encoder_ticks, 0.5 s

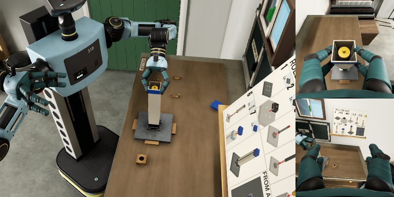R joints 26 60 50 135 -80 88 -81, 352 -299 445, 85 49 -19, 51 -85 12, 112, tips 19 -66 131, 19 66 131, -19 66 131, -19 -66 131. L joints 69 55 -48 127 -93 66 -82, 452 57 244, 39 -67 -63, -87 -50 -1, 39, tips 19 26 130, 19 -29 131, -19 -28 131, -19 26 130. Torso joints 629. Base. Camera 919 -571 993, -44 55 -71, 79 62 -1
2342,2729,2619,3588,1143,3054,1125,112,19,-66,131,19,66,131,-19,66,131,-19,-66,131,2830,2675,1498,3494,989,2796,1116,39,19,26,130,19,-29,131,-19,-28,131,-19,26,130,629,0,0,2048

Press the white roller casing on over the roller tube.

2343,2729,2621,3589,1144,3056,1126,112,19,-66,131,19,66,131,-19,66,131,-19,-66,131,2832,2673,1498,3495,990,2799,1118,43,19,30,130,19,-32,131,-19,-32,131,-19,30,130,629,0,0,2048
